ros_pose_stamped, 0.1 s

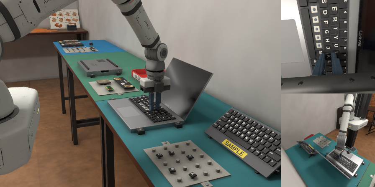R 581 340 837, -1 0 -100, 99 15 -1, 15. Base. Camera 275 -680 1256, 22 92 -32, 97 -23 1
pose: {position: {x: 0.5812, y: 0.3403, z: 0.8374}, orientation: {x: -0.652, y: -0.758, z: 0.003, w: 0.001}}
gripper: {position: 0.0151}
base: {forward: 0.0000, left: 0.0000, turn_left: 0.000}

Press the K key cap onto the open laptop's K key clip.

pose: {position: {x: 0.5810, y: 0.3398, z: 0.8352}, orientation: {x: -0.652, y: -0.758, z: 0.003, w: 0.001}}
gripper: {position: 0.0110}
base: {forward: 0.0002, left: 0.0000, turn_left: 0.000}
